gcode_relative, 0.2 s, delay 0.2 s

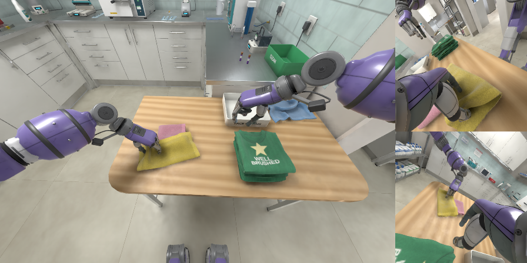R 464 -153 981, 3 8 -100, 26 96 9, 17, tips 15 25 124, 15 69 126, 7 44 74, -10 40 66. L 441 194 820, 0 -2 -100, 7 100 -2, 30, tips 15 -16 124, 15 -78 125, 6 -43 74, -10 -40 66. Base. Head 0 52. Camera 160 0 1310, 62 0 -78, 0 -100 0

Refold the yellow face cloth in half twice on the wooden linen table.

T1 G91 G1 X0.0 Y0.0 Z0.0 A0.0 B0.0 C0.0 S17.0
T2 G91 G1 X-0.3 Y1.8 Z-0.3 A0.0 B0.0 C1.2 S38.2
T2 M100 (thumb) -0.2 1.4 0.0
T2 M100 (index) 0.0 -2.7 -0.5
